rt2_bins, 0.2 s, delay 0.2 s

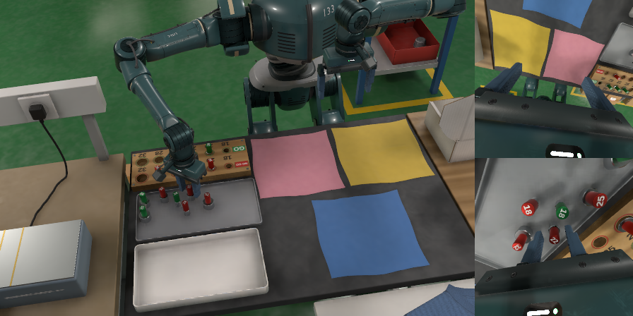R 428 -413 44, -1 0 -100, -63 -77 1, 40. L 416 23 314, 0 0 -100, 0 -100 0, 110. Base. Camera 1358 -334 1097, -70 5 -72, 15 99 -7

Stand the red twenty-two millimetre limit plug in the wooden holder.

0 128 128 127 128 128 128 173 128 128 128 128 128 128 0 128 128 128
